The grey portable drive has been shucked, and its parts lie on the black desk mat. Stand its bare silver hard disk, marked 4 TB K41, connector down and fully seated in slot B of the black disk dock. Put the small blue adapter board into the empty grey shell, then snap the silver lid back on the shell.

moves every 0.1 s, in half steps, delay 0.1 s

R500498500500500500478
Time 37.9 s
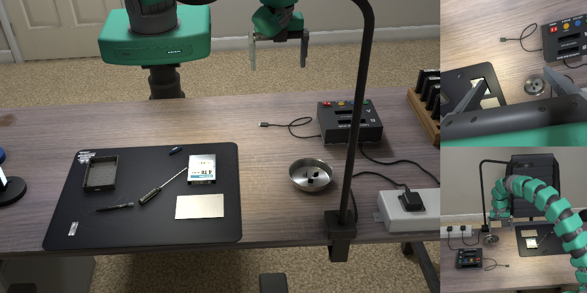C539 R527648511500600499600500501110e493559556

R489504493502500500500
R475516484504500500500
R459528471506500499500
R447538462510500499500
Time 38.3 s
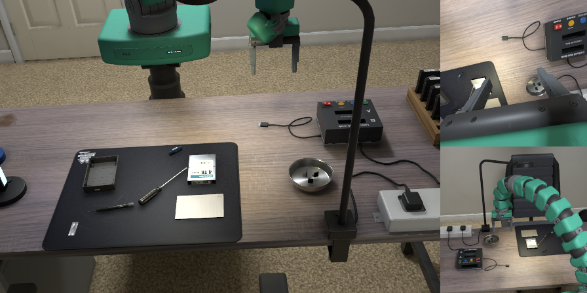C539 R523651508500600502600500501088e491560553

R436548453512500499500
R430554450512500501500
R428554450512500501500
R425554448512500499500
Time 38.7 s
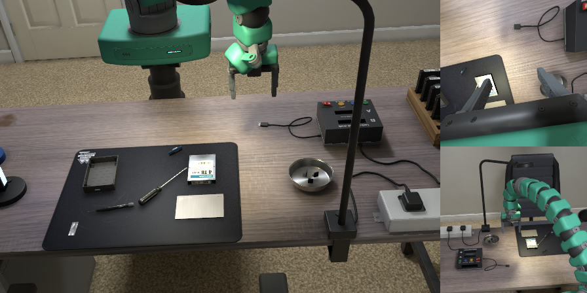C539 R509662498500599511600500501088e484570540

R425552448512498499500
R428556450512498501500
R427554448512500501500
R430552450510500499500
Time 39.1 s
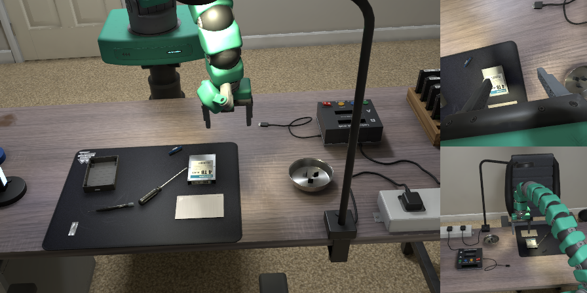C539 R493674486499598522600500502088e475584525

R436548457510500499500
R447540464508500501500
R462530473506498501500e473564468
R474520482
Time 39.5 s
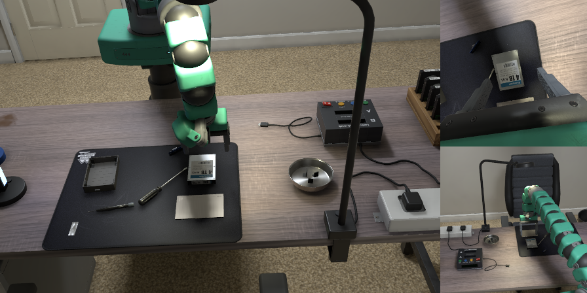C539 R480684476499596530600500502088e468603514

R485510489502500500500
R496502498
hold
hold
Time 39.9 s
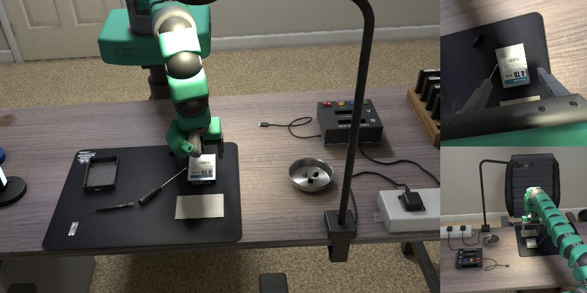C539 R477687474499595531600500502088e464611510

hold
hold
R500494502
hold
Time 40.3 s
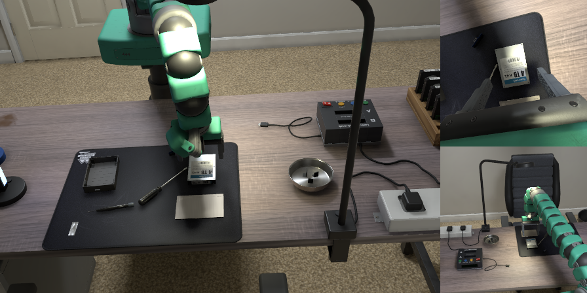C539 R477687474499595531600500502088e465611510

hold
hold
R500518496
R498540494500502500500
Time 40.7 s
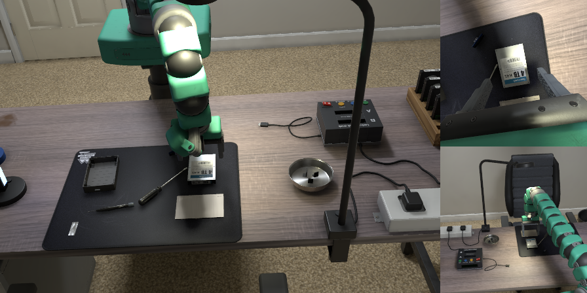C539 R477687474499595531600500502088e465610510

R498552494
R498548496498502498500
R500540498
R500526502
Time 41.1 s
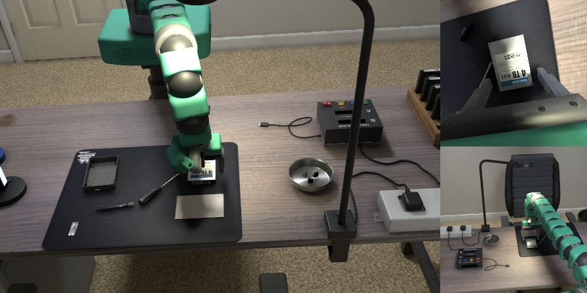C539 R476698472500595531600500501088e464619508

R502512502
hold
R500496500500500500460
R500496502500500500460
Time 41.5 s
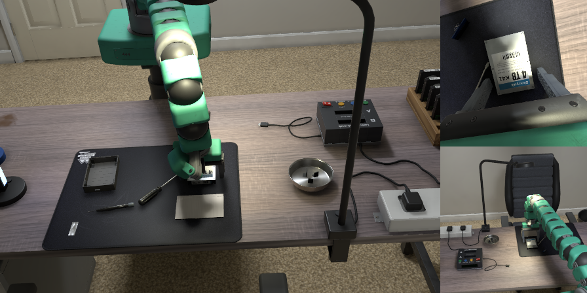C539 R477701472500595531600500501088e464622508

R500498502500500500460
R500496502500500500460
R500496500500500500490
R500496500500500500490
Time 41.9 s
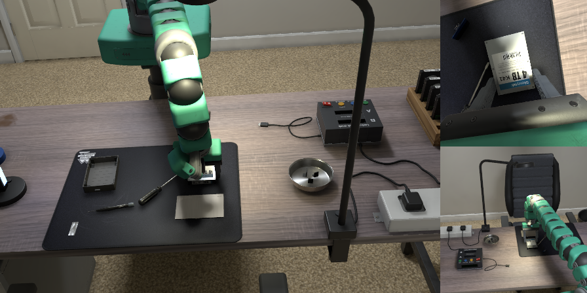C539 R477701472500595531600500501069e464622508

R500496502500500500490
hold
hold
hold
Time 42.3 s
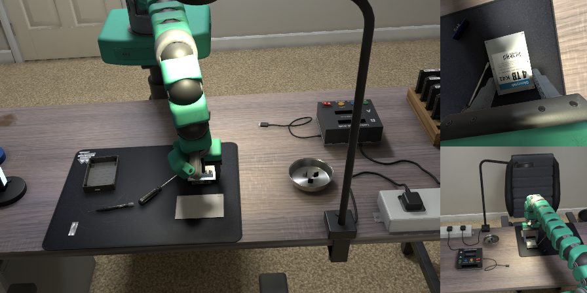C539 R477701472500595531600500501069e464622508

hold
hold
R502474502
R508448503498500500500
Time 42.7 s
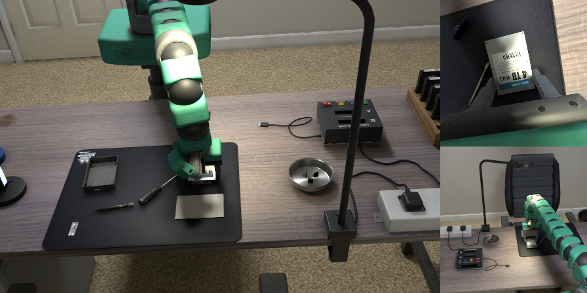C539 R477701472500595531600500501069e464622508

R519426508496500500500
R529418512492500501500
R539430513486500501500e531412540
R547448514480500502500e544420550
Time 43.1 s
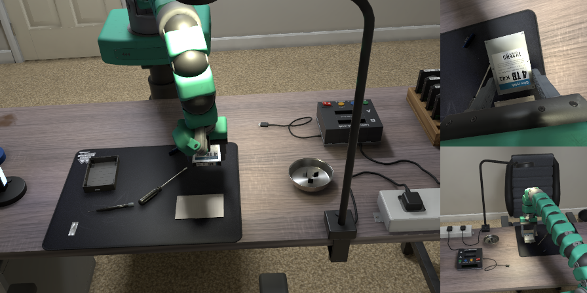C539 R482686474500597525600500501069e466607512

R556462517474500502500e549426562
R562464521470500503500e546428570
R572466524466500503500e542430573
R576468526464498503500
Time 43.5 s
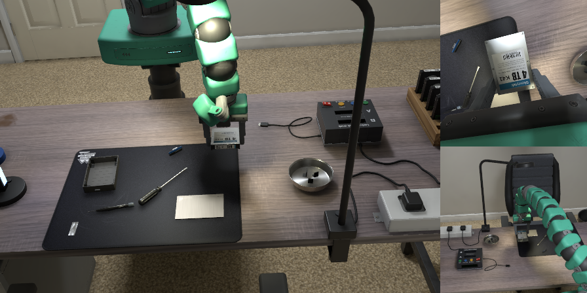C539 R495679478499600505600501501069e476590525

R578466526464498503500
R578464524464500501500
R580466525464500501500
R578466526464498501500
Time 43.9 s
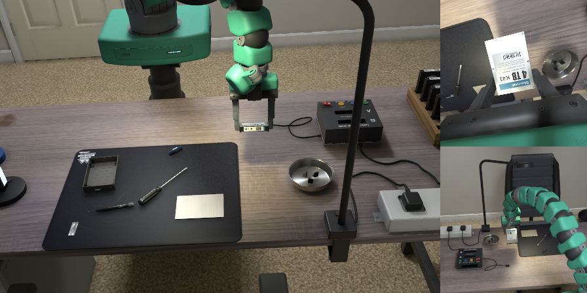C539 R513672484498597476600502502069e485577540

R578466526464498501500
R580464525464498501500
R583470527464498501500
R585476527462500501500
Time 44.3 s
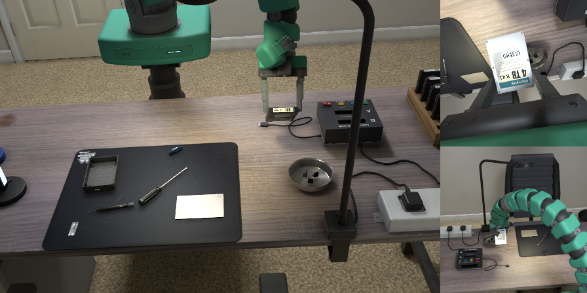C539 R530665490498587450600503503066e500571558

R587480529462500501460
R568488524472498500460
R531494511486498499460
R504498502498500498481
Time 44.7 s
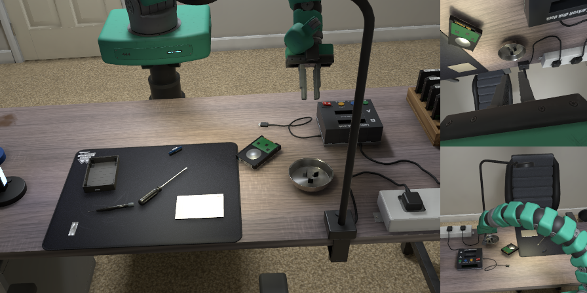C539 R546662495498572431600504502019e517578578

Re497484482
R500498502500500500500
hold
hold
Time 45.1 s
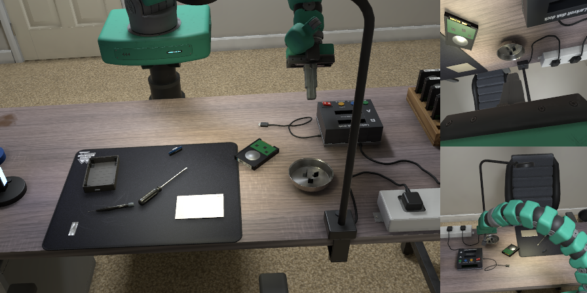C539 R546662495499572431600504502000e517577577

R492502499506504498540
R484508497514508495540
R478514496519510492540
R474518496523512490540
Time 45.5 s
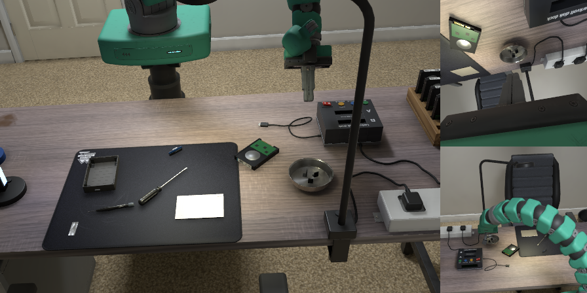C539 R544664495498577436600501498015e515576574

R469520495527514488540
R467520495529514486540
R465520495529516486518
R466520497531516487500
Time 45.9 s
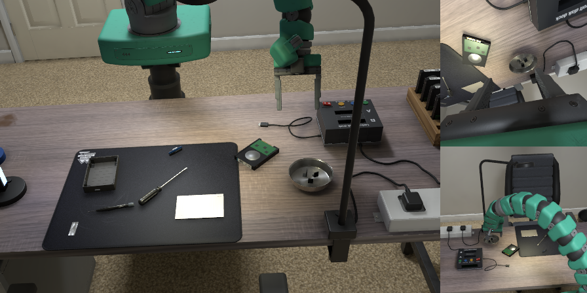C539 R537669493500589453599493487088e507574562

R468522497531516487500
R469518495529516488500
R468518497529516488500
R468520497529516488500
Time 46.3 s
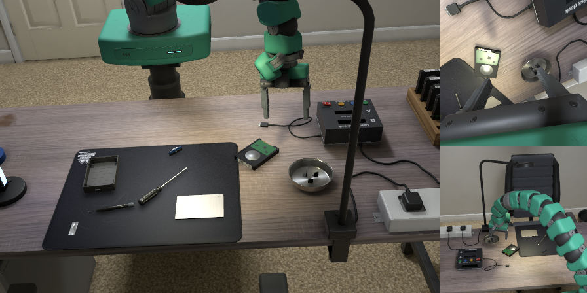C539 R530674492505597475596489473088e497576549

R470520497529514488500
R470520499529514488500
R469516495529516486500
R470518499531516487500
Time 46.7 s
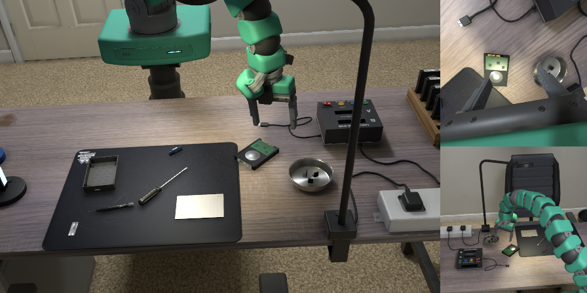C539 R523678491513599497590487459088e488583540

R470518497529516488500
R471516494529514488500e479560464
R470516497529514488500e483570463
R474516496529516488500e477568462
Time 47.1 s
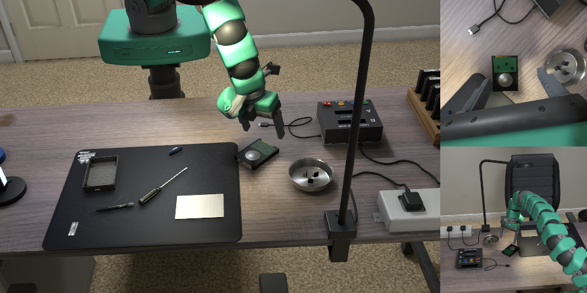C539 R517683490523596518583490446088e482594531

R474514496529516488500e466564457
R475514494527514488500e458554451
R478514498525510490500e454544454
R480508500521508492500e457532461
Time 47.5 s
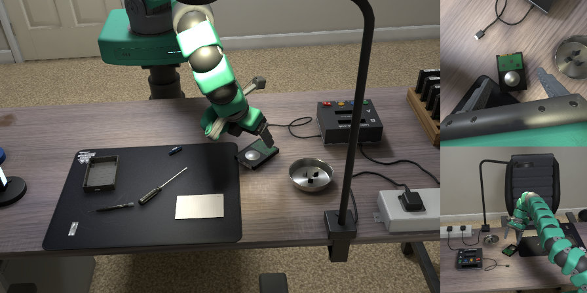C539 R511686489534588534576496435088e475607522

R486506499515508493500e465524471
R490502499510506495500e475516484
hold
hold
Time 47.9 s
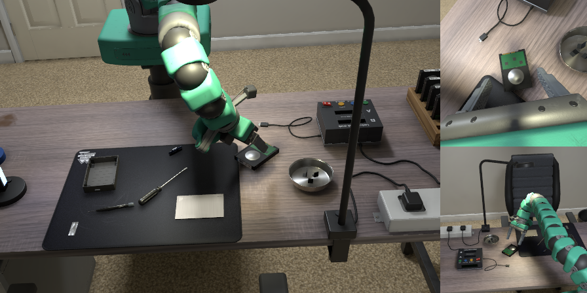C539 R508688488539582541572500431088e468613515

hold
R500516500502502498500e491510493
R502536500502504498500e487514485
R500544500
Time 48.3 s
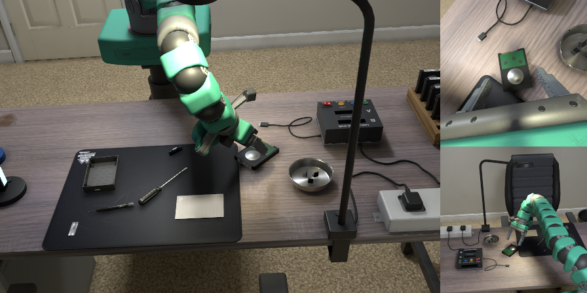C539 R508691488540582541572500430088e467614515

R500542502
R498536500
R498526502
hold
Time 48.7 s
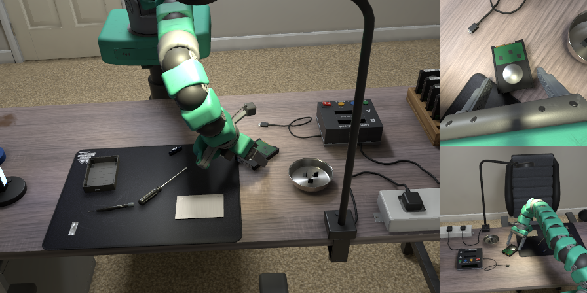C539 R508699487541582541571500430088e466619513

R500500502
hold
R500498502500502500460
R500498502500500500460
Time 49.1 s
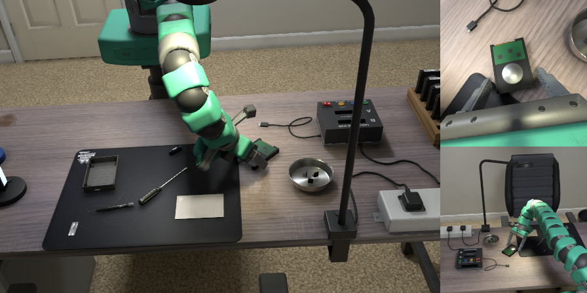C539 R508701488541582541571500430088e467620513

R500498502500500500460
R500498500500500500460
R500496500500500500490
R500496502500500500490
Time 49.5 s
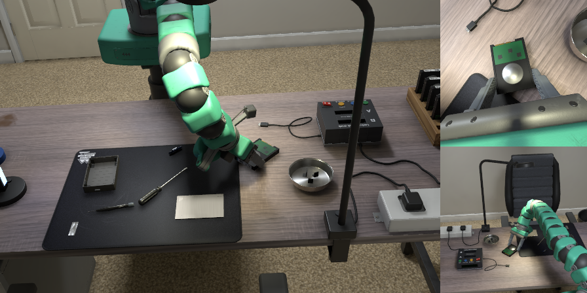C539 R508701488541582541571500430069e467620513

R500496502498500500490
hold
hold
hold
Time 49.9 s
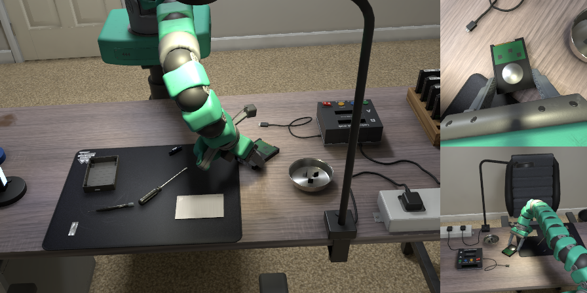C539 R508701488540582541571500430069e467619513

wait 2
R496476500498502504500
R492452499495506510500
R490430499493508517500
R490422497492508523500
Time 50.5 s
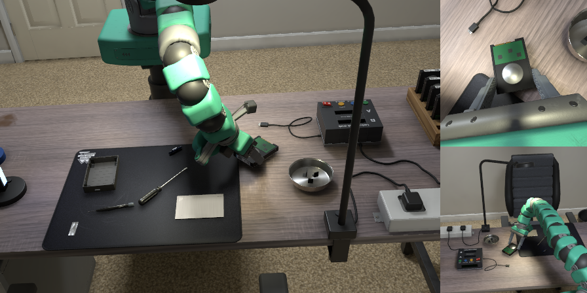C539 R507696488538584538569501428069e467613514

R486438501490508529500
R486458501487510531500
R484480501487512531500
R484490503487512531500
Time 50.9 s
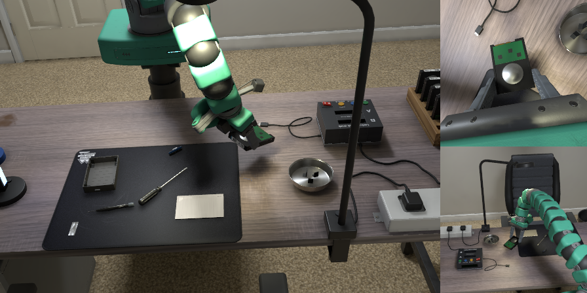C539 R504684487523593528563508423069e471596520

R484494503487512533500
R484494503487512533500
R484492505487512531500
R484490505487512531500
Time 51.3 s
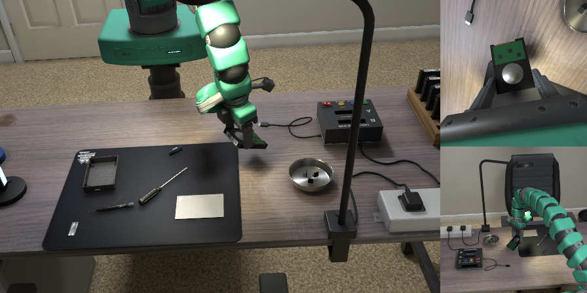C539 R501683488501599516553513416069e479590526

R484492503487512531500
R484496505487512531500
R483494507487512531500
R485492507489512533500
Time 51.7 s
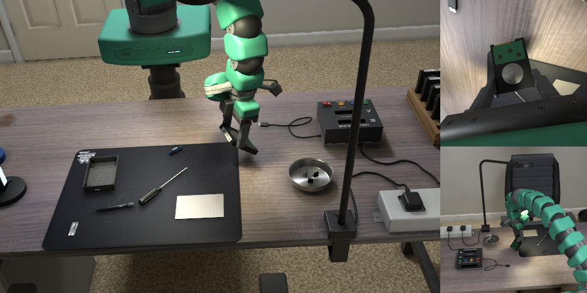C539 R497682488479598506541514410069e488587531

R486492505489512533500
R485492507487512531500
R483490509487512531500
R485490507487512531500
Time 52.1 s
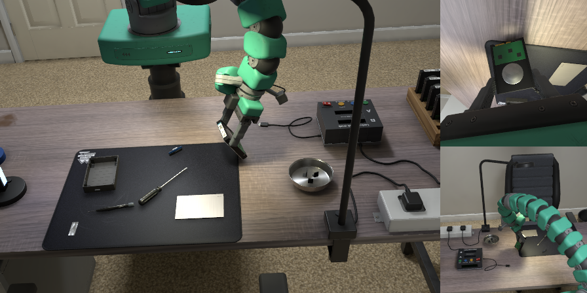C539 R493681489456590499529513405069e497591535

R486490505487512533500
R485488507487512533500
R487490507487512531500
R485490507487512531500
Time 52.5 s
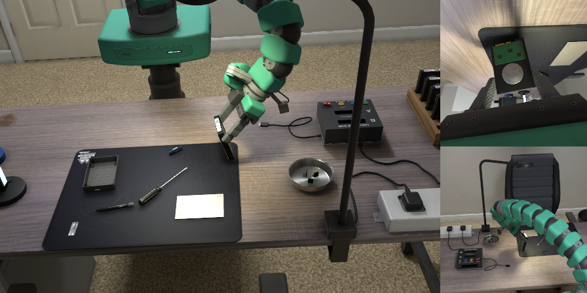C539 R490679490436576495518508402069e506598538

R487490507488510527500
R489496507490508523500
R492512505493506517500
R498524502497504510500
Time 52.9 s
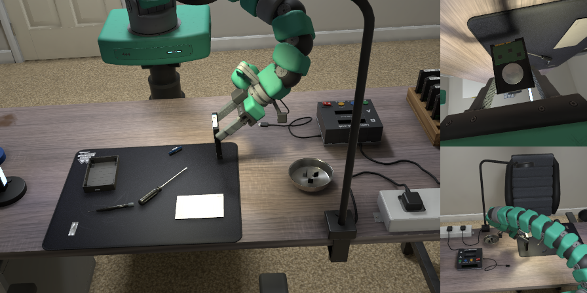C539 R487678491421561494509501400069e511607539

R498526500e514528497
R498522502e512514501
R500510504
hold
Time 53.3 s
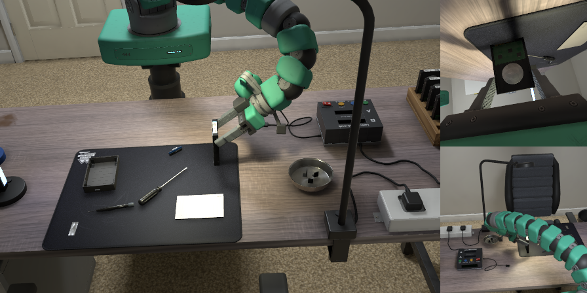C539 R486683492418557494507500400069e514614539

hold
R500504502502498498523
R500500500
R506482501
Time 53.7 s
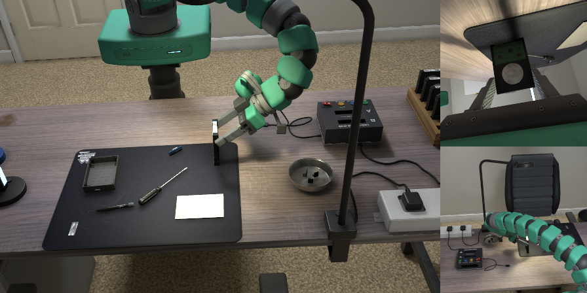C539 R486683492418557493508499400070e515613539

R508458501504496498500
R506436499506486496500
R500432496507478493500
R498448496507472491500
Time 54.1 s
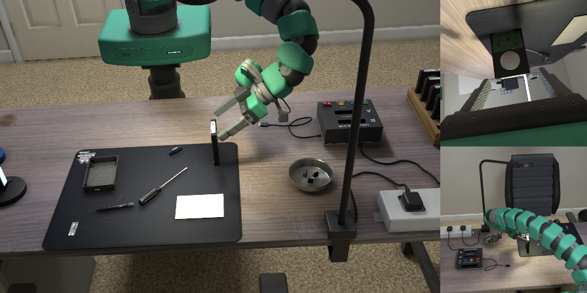C539 R487674491420559489515502401092e514606541

R500478496509468489500
R500492496511468489500
R500494496511468491500
R500496496509466491500
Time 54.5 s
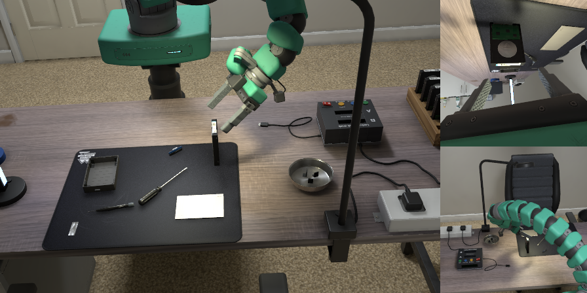C539 R487670490429566476538508408092e510592547

R501494494509466489500
R500494496511466489500
R502496496509466489500
R500494498509468489500
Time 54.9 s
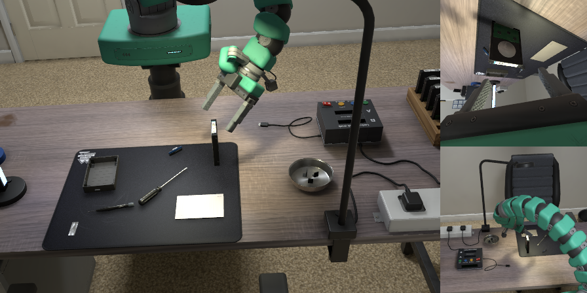C539 R487670489441573465562512422092e505583552

R498496498511468489500
R500498498511466489500
R502494498509466489500
R500496498511468491500
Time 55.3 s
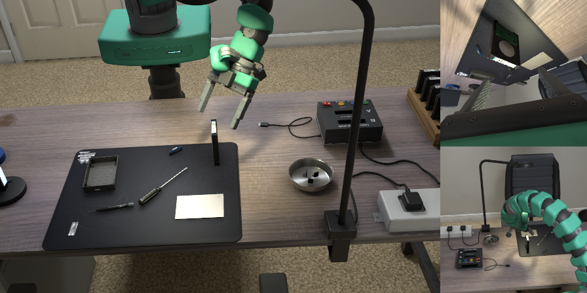C539 R487670489458580457580512442092e497576555

R498494498511468489500
R500496500511466489500
R498496500511466491500
R500498498511468489500
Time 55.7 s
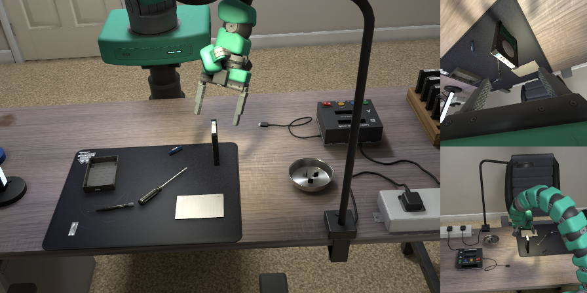C539 R487669489475586456593510465092e487570555

R498496500511468489500e426484480
R498494502509466489500
R496496502509466489500
R496498502507466491500
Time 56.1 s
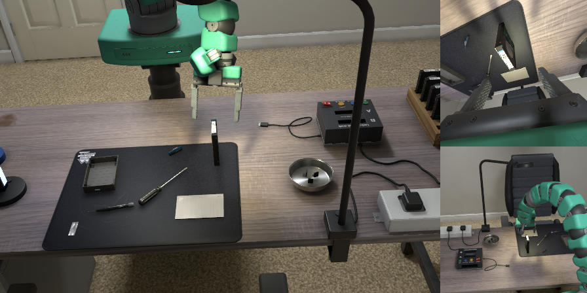C539 R488669489493591458600504491092e472566552

R496500500505466492500
R492500501501464492500
R490500499499464494500
R490500501498466494500
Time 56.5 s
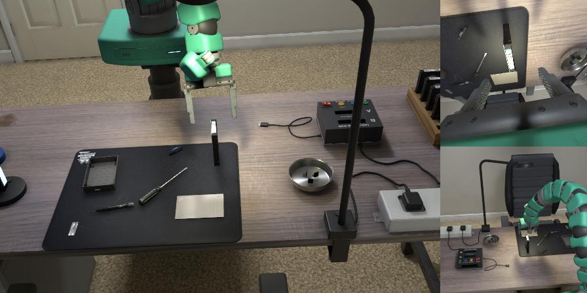C539 R487670489509592461598498518092e457566549

R488500499495466492500
R488500499495464492500
R488502501496464494500
R488502503496464494500
